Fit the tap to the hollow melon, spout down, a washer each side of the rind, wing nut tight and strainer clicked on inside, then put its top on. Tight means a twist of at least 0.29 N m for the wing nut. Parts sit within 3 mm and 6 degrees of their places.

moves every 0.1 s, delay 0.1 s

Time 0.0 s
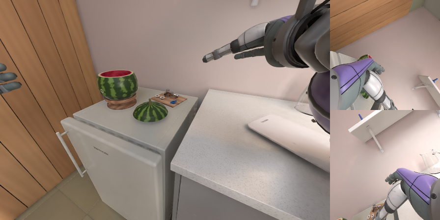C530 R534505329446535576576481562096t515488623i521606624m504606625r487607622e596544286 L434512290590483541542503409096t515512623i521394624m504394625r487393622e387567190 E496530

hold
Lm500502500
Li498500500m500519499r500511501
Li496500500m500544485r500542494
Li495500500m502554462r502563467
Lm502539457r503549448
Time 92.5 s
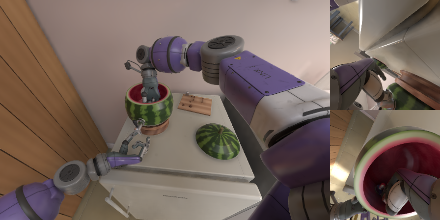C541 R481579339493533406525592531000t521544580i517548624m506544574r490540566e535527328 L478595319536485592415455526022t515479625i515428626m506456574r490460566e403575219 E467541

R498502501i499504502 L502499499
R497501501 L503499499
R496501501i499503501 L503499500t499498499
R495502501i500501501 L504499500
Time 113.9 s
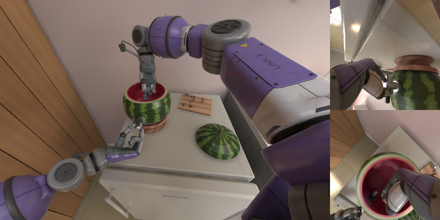C541 R480571352505561421501579561000t521544580i518548625m506544574r490540566e536517327 L476585322540469586433426504009t521471625i516440625m507455562r490457556e397564223 E467541

R500498501e504495499
Re501496499
L500501498500500500500
R499500500
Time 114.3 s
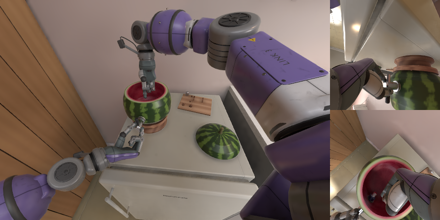C541 R480570353506565424498576565000t521544580i518548625m506544574r490540566e537516327 L476585322540469586433426505009t521472625i516440625m507455562r490457556e397564223 E467541

hold
R500500500
Ri499501500
Rt499500511i498511503
Rt497488533i497531504
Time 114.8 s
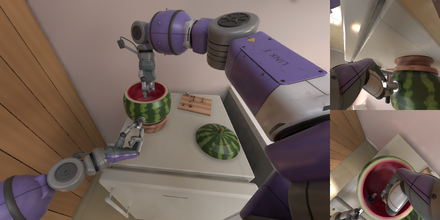C541 R480570353506564424498576564000t521544581i517549625m506544574r490540566e536516327 L476585322540469586433426505009t521472625i516440625m507455562r490457556e397564223 E467541

Rt495461542i498547500
Rt496449529i500544496
Rt498458510
Rt499477499
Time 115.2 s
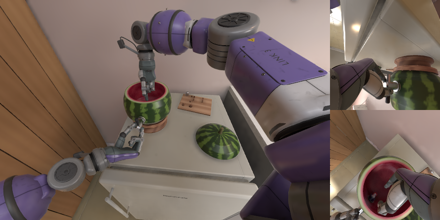C541 R480570353506564424498576564042t516511624i515591628m506544574r490540566e536516327 L476585322540469586433426505009t521472625i516440625m507455562r490457556e397564223 E467541

hold
hold
hold
R501496501501499500500t500505501i500494501 L500501499t501491498i501506499
R503490503503497499500t500511501i500489501 L500500500t499500500i500501500
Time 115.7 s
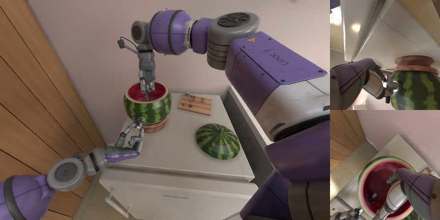C541 R480570353506564424498576565070t515488623i515603625m506544574r490540566e536516327 L476585322540469586433426505009t521472625i516440625m507455562r490457556e397564223 E467541

R507481506506495497500t500513501i500489500 Lt500501500i500499500
R511474510509493495500t500513500i500493499 L500499501t501501500i500498500
R517471515512491494500t500512500i500492499 Lt501501500i500498500
R522473519513489493500t500512500i500489500 L500499500500500499500t500502500i499497500
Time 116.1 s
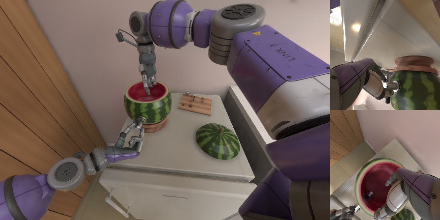C541 R483563356513570429496571570050t515502624i515590626m506544574r490540566e537512326 L476585322540469586433426505012t521474625i516438626m507455562r490457556e398564223 E467541

R526480522513488492500t500511500i500488500e507484495 L500500498500501498500t497506499i499491499m500501504r500502504
R527488524513488492500t500504500i500497500e509487496 L499501495499501497500t496504499r500501505
R529496526514488493500t500499500i500499500e514490498 L498502491499502495500t495502500i500495500m500501508r500501505
R531503528514488493500t500502500i500498500 L497501489499503493500t497500500r500501505
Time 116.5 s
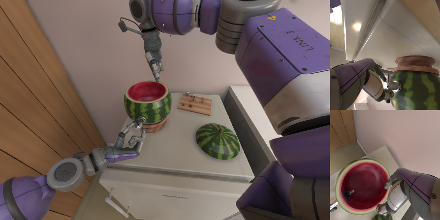C541 R493555365530579447491558581031t515515624i515578625m506544574r490540566e539505324 L475585321540469586431428506019t519478625i515431625m507456565r490458559e398566222 E467541

R531510528514489493500t500502500i500496500 L497502489498503493500t498499500m499500506r500501505
R532515529514489492500t500508499i500490499m500500498r500501498 L496501490499502493500m500501503r500501504
R532520530514488492500t500501500i500499500m501500500r500501500 L497501492500502495500m500500502
R532523530514488492500t499500500m500500501 L498501495500501497500m500500502
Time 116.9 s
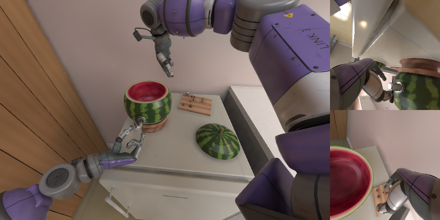C541 R508559380547584473480540590024t515519624i515572625m506544573r490540565e550506325 L474586316540466585424436510019t516477625i515429626m506457573r490460566e401575213 E467541

R531525530513488493500t500498500m500500501r500500501
R531528530513488493500e523518502
R530531530514488493500e524526503 L501500500
R528532530514489493500
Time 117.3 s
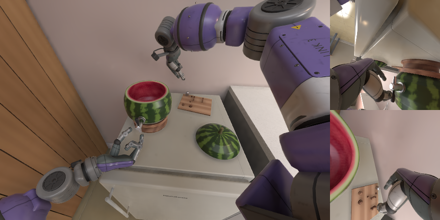C541 R520569392557582495469527591028t515517624i515576625m506543574r490541566e557511325 L474586315540465585423437510019t516477625i515429626m506457574r490460566e401576212 E467541

R526534529514489493500
R522534527514489493500e514525501 Le500500501
R517534524514490493500e509526501
R513533522514491493500
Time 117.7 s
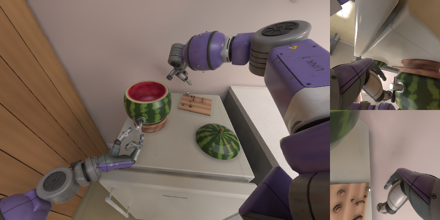C541 R532583406565573523456511589028t515517624i515576625m506543574r490541566e565524326 L474586315540465585423437510019t516477625i515429626m506457574r490460566e401576212 E467541

R508528516512492495500
R504523510510494496500e503521500
R502515505507496497500
R500509502504498498500
